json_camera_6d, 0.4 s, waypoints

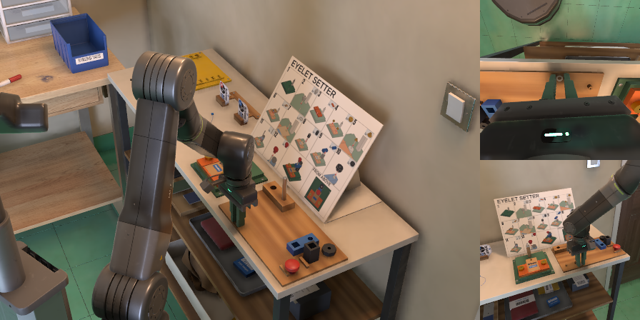R -6 154 1671, 0 81 59, -57 -48 67, 15. Base. Camera 1136, 0 -81 -59
{"arm": {"position": [-0.006, 0.154, 1.671], "rotation": [-0.823, 0.334, -0.459, -0.567, -0.485, 0.666], "gripper": 0.015}, "base": [0.000, 0.000, 0.000]}

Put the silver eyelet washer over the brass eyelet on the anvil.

{"arm": {"position": [-0.054, 0.113, 1.730], "rotation": [-0.845, 0.312, -0.435, -0.535, -0.500, 0.681], "gripper": 0.016}, "base": [0.000, 0.000, 0.000]}
